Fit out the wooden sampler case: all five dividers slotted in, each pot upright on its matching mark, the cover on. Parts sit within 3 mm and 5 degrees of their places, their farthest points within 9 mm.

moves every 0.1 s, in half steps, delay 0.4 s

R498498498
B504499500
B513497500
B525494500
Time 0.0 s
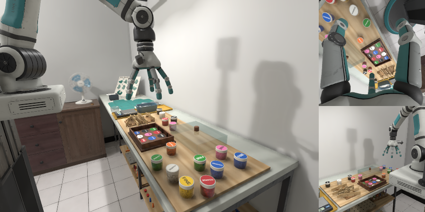C514 R488523396500600500454500589158t500410647i585472647m553573647r447573647l415472647e401408399

B535492500
B539492500
B537492500
B529493500
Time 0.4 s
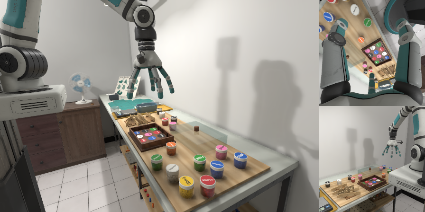C514 R492523397500600500454500589158t500410647i585472647m553573647r447573647l415472647e407408400

B518496501
hold
hold
hold
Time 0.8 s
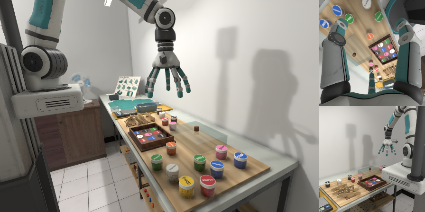C514 R510524402499600500454500589158t500410647i585472647m553573647r447573647l415472647e422408404

hold
hold
hold
hold
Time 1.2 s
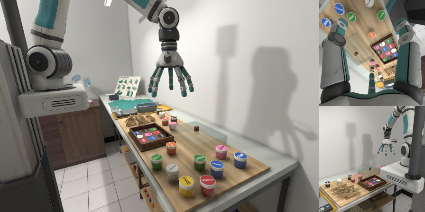C514 R510523402500600500454500589158t500410647i585472647m553573647r447573647l415472647e423407405

hold
hold
Ri503499499l497499499
Ri511497495l489497495
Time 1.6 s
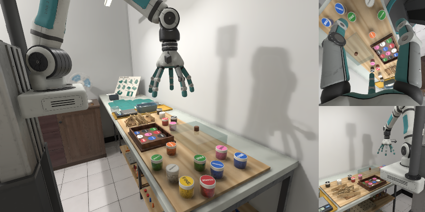C514 R511523402500600500454500589158t500410647i585472647m553573647r447573647l415472647e424408405

Ri514496493l486496493
Ri522493485l478493485
hold
Ri512496491l488496491
Ri506498495l494498495
hold
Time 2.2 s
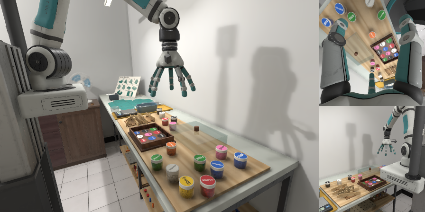C514 R511523402500600500454500589158t500410647i600468639m553573647r447573647l400468639e424408405

Rt500501500
R494502510500510500500t500504500m498497500r502497500
R487508528500524500500t500507500m496494500r504494500
R477516553500530500500t500509500m494492500r506492500
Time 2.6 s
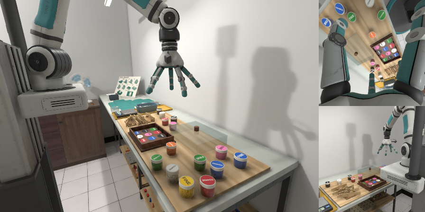C514 R511523402500600500454500589158t500410647i613463629m553573647r447573647l387463629e424408405

R470522573500532500500t500510500m494492500r506492500
R464528587500534500500t500508500m494492500r506492500
R463530593502534498500t500507500m494491500r506491500
R463532595502534500500t500505500m494491500r506491500
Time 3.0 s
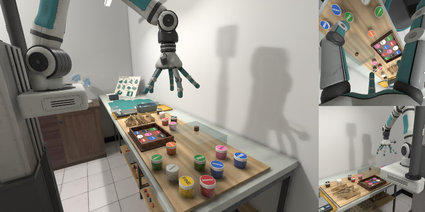C514 R507526410500600500470500595145t500419647i613463629m547565647r453565647l387463629e423407407

R461532597502536500500t500506500m494491500r506491500
R461532597502536500500t500506500m494491500r506491500
R461530595502536500500t500507500m493491500r507491500
R463532595502538500500t500508500m493491500r507491500
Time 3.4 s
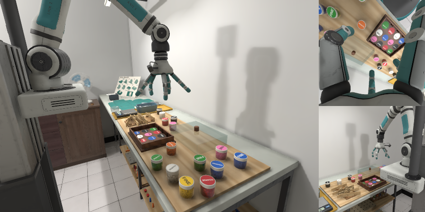C514 R500533431500600500496500600122t500428647i613463629m540554647r460554647l387463629e422407412

R463532595502538500500t500508500m493491500r507491500
R461532595502538500500t500509500m493491500r507491500
R461530595502538500500t500508500m493491500r507491500
R463530595502538500500t500509500m493491500r507491500
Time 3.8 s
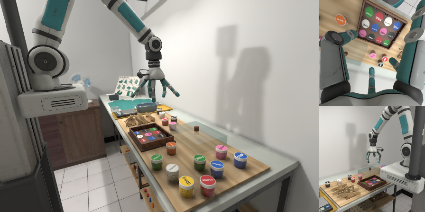C514 R493540450500600500520500598101t500436647i613463629m533545647r467545647l387463629e424409419

R463532597502538500500t500509500m493490500r507490500
R463532595502538502500t500510500m493490500r507490500
R463530595502536500500t500511499m493490499r507490499
R463530595502534500500t500511499m493491499r507491499
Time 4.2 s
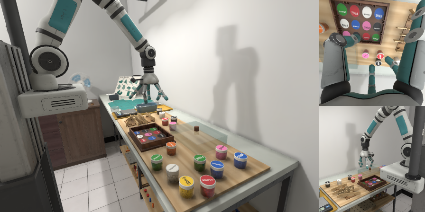C514 R484548475501600499550500586073t500449647i613463629m524533647r476533647l387463629e426412430

R463530595502534500500t500511500m493491500r507491500
R466530589502534500500t500511500m497496500r503496500
R468526579502534500500t500511500m497496500r503496500
R474520561502534500500t500511500m498497500r502497500
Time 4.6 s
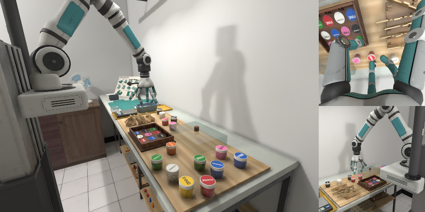C514 R477554494500600499569500572048t500460646i613463629m516523647r483523647l387463629e428418442

R481512541502532500500t500508500m499499500r501499500
R491506520502522500500t500506497i498500501m495493497r505493497l502500501
Rt500501500i499500500m499499500r501499500l501500500
R500498498t500501501i500500499l500500499
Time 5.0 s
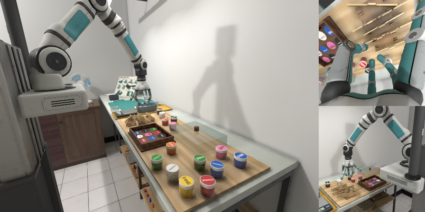C514 R470560512500600499586500552029t500474647i613463629m512517647r488517647l387463629e428425454

Rt500506498i499500501m498496498r502496498l501500501
Rt500500501i501500499m501501500r499501500l499500499
Rt500500501i501500500l499500500
hold
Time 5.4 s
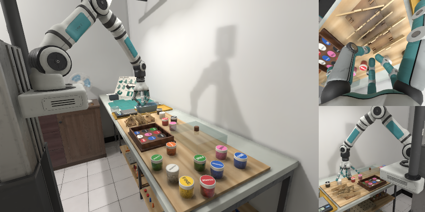C514 R469561515500600500590500543022t500479646i611464630m510515646r490515646l389464630e428426456

R498496494
hold
R500496496
hold
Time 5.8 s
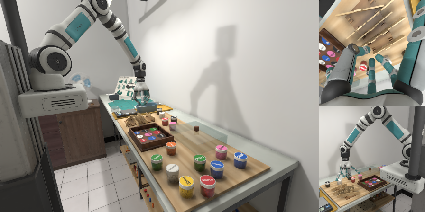C514 R469561515500600500590500543022t500481647i613463629m511515646r489515646l387463629e428426456

hold
R498500496
R498510496e500514500
R500526496e500530500
R500542498e502544502
R500550498e504548506
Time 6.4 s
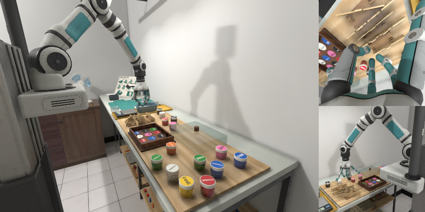C514 R469561514500600500590500543022t500481647i613464629m511515646r489515646l387463629e428426455

R498548498e502546504
R498542498e502544502
R498536496e500540500
R500524496e498534496
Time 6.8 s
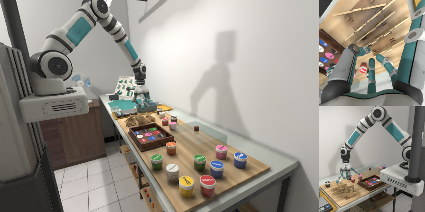C514 R469570514500600500590500543022t500481647i613464629m511515646r489515646l387463629e429434456

Re498520496
hold
hold
hold
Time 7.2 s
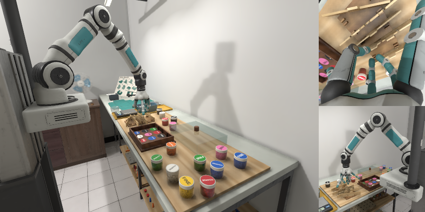C514 R469578514500600500590500543022t500481647i613464629m511515646r489515646l387463629e428442456

hold
R502518504502502500500t500503500m499499501r501499501
R504536508t500506500m498497501r503497501
R502536504m497496500r503496500
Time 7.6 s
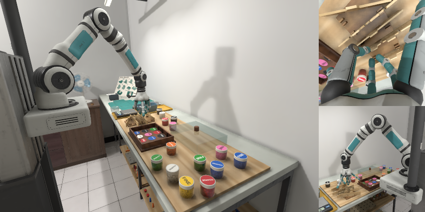C514 R469578514500600500590500543022t500481647i613464629m511515646r489515646l387463629e428443455

R500524500t500506499m496495499r504495499
R498514498t500506499m496495499r504495499
R500506498t500505500m497495500r503495500
Rt500504500m497496500r503496500
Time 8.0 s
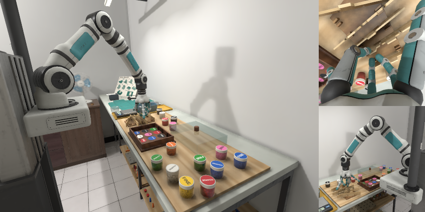C514 R470585516500600500591500542014t500486647i613464629m509513647r491513647l387463629e430447458

Rt500499500m496495500r504495500
Rt500505497m496496497r504495497
Rt500514491i497501502m491489491r508489491l503501502
Rt500522485i494502505m487484485r513484485l506502505
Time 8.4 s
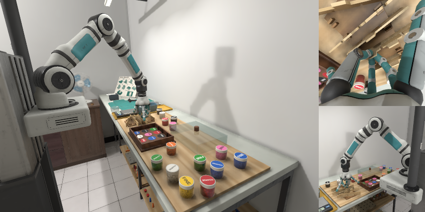C514 R470586516500600501591499542005t500491647i613464629m507509648r493509648l387463629e431448459

R498496496t500523483i494502505m486483484r514483484l506502505
R498492496i494502505l506502505
R500488498t500522484i494502505r513483485l506502505
R500476498i494502504l506502504
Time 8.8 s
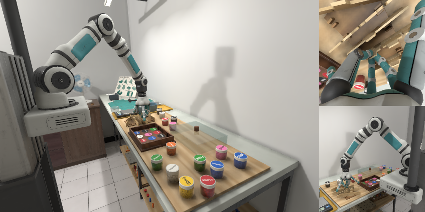C514 R470587516500600501591499542001t500492646i609465632m506507647r494507647l391465632e431448459

R500462498i494502504l506502504
R500454494i494502504l506502504
R502456488i493502504l507502504
R507462476i493502504l507502504
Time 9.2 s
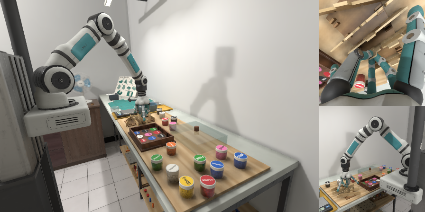C514 R470583516500600501591499542000t500493645i601467639m506507646r494507647l399467639e430446458

R513470462500500498500
R517480448502500498500i496501502l504501502
R520484435502500498500
R526488421502500496500
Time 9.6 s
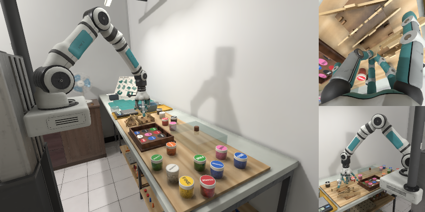C514 R471575513501600501591499542000t500493645i594469643m506507646r494507647l406469643e428441453

R530494411i498501501l502501501
R529498405500500496500
R531498403500500496500
R531498401502500496500
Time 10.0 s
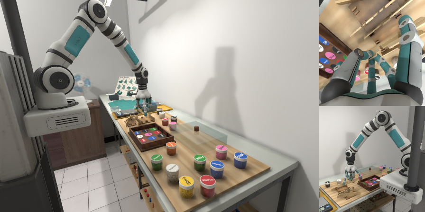C514 R475572500503600502591497542000t500493645i591470644m506507646r494507647l409470645e427436444

R531498401502502496500
R531500401500502496500
R531500403500500496500
R531502405
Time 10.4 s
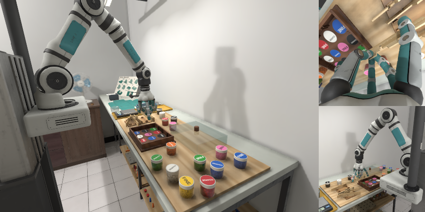C514 R482572479505600503590494542000t500493645i589471645m506507646r494507647l411471645e428432434

R530504411500500498500
R524508425500500496500
R518512441
R511518464500500498500
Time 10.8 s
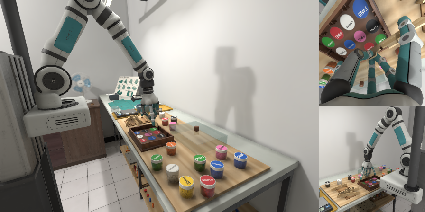C514 R489572458507600504590492542000t500493645i589471645m506507646r494507647l411471645e429429425

R504520482
R500512492
R500504496
hold
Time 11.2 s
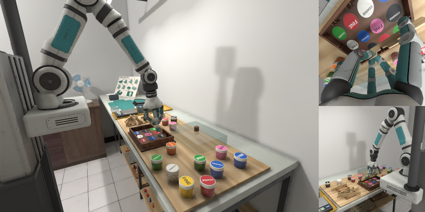C514 R493575446509599505590490542000t500493645i589471645m506507646r494507647l411471645e432430421

hold
hold
hold
hold
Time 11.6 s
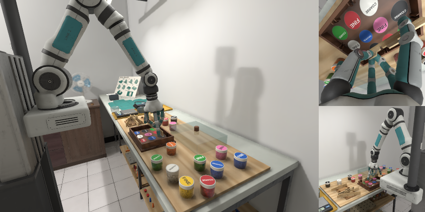C514 R494577445509599505590490542000t500493645i589471645m506507646r494507647l411471645e434431421

R498500498498500502500
R500502498494500504500
R500506498
R498508498
R498506498
R498506500
R498508500
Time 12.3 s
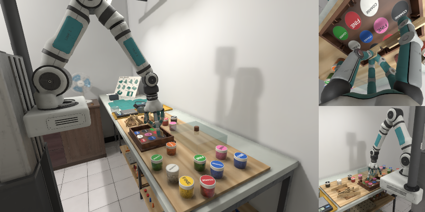C514 R494578445507600502590492542000t500493645i589471645m506507646r494507647l411471645e435432422

R498510500502500500500
R500510498
R498510498502500502500
R498512500
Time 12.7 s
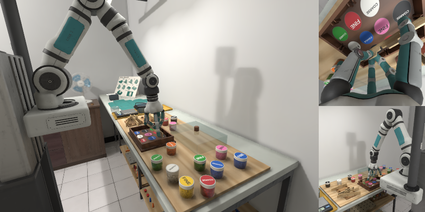C514 R493580445507600502590493542000t500493645i589471645m506507646r494507647l411471645e436432423

R498512500
R498512500502500500500
R498512500
R496512500
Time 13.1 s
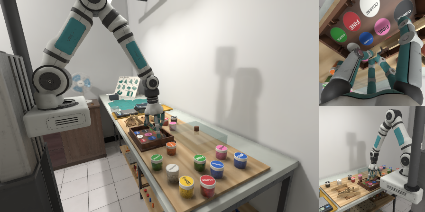C514 R494582445507600503590493542000t500493645i589471645m505507646r494507647l411471645e439434423

R496512500
R498512498
R498514498502500502500
R498512498
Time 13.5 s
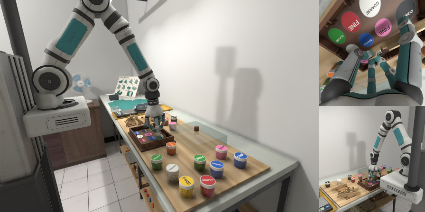C514 R494584445506600504590493542000t500493645i589471645m505507646r494507647l411471645e440435424

hold
hold
R498502498t500514491m490488491r509489491l502500501
R498498498t500503498m498497498r502497498l501500500
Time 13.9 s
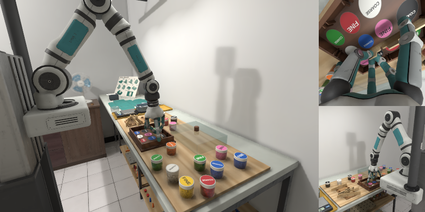C514 R493586445506600504590493542000t500493645i589471645m506507646r494507646l408471644e442436424

Rt500499500m501500500r500500499l501500500
Rr500500499l501500500
Rt500500499m500500499r500500499l500500501
R498498498t500500499m500500499
Rt500497499m501503499r498502500
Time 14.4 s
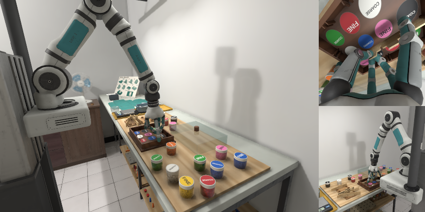C514 R493586445506600505590493542003t500492646i589471645m507508647r494508647l407471643e441436424

R498494498t500491500i510497495m504506499r496506500l493497495
R498478498t500491501i515495491m503505500l491496494
R498462500t500495501l489496492
R494458506i511496492l488496491
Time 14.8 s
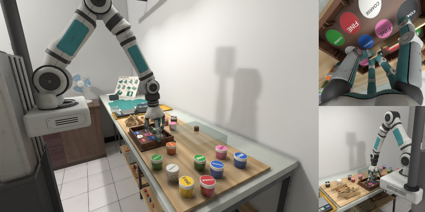C514 R493586445506600505590493542006t500490645i589471645m508509647r493509647l406470644e441436424

R488462514i510497492l490497492
R481472531i508497493l493498494
R471480545498502502500l496499496
R460488559i503499497l498499498
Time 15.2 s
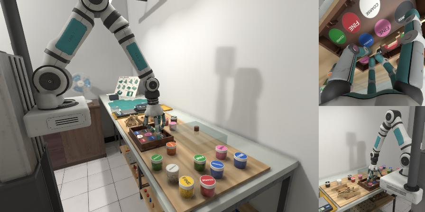C514 R493581445506600505590493542020t500482646i603467637m510514646r489514646l397467637e436432422

R452490573498500502500
R446494581
R446496583500500504500i503499497
R446498583
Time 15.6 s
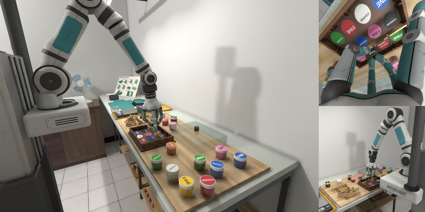C514 R488575453505600504591494541020t500482646i611464631m511514646r489515647l388464630e431430425

R446498585500500504500
R444498586
R444498584500500502500
R446500581500500502500
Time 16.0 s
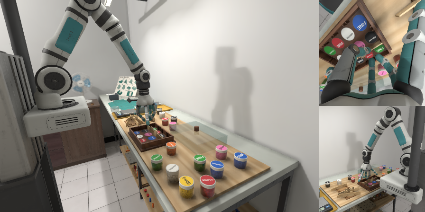C514 R477575472503600502591496541020t500482646i611464631m511514646r489515647l387463629e426431433

R448502579500502504500
R456508567
R467512553500500502500
R479516531
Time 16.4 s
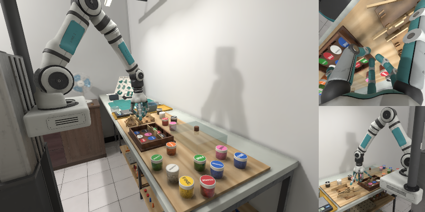C514 R464575493502600501591498541020t500482646i612464630m511514646r489515647l387463629e423433442

R488520512
R496512502
R500504498
hold
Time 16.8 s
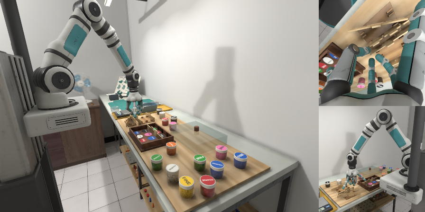C514 R457577505500600500591500541020t500482646i612464630m511514646r489515647l387463629e422437450

hold
hold
R498510498t500502500i501500499m498498500r502497500
R498522498t500504500m497497500r503496500
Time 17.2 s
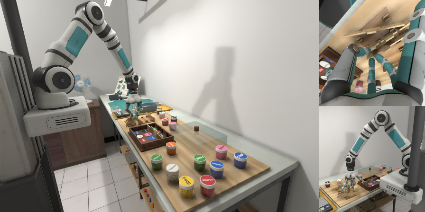C514 R456580506500600500591500541020t500482646i612464630m511514646r489515647l387463629e422438451

R498526498m497496500r503496500
R498522496t500504501m497496500r503496500
R500514498t500504501m497496500r503496500
R500508498t500505500m497496500r504496500
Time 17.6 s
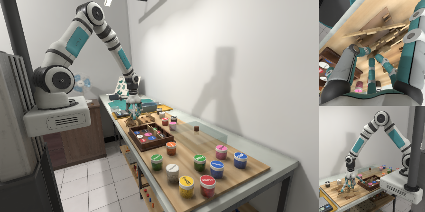C514 R456582506500600500591500541016t500484646i611464631m509513647r490513647l387463629e423439453

Rt500506500m497495500r504495500
Rt500506500m495494502r505494502
Rt500504497m494493499r506493499
Rt500513490i499500500m491489489r509488488l504501504
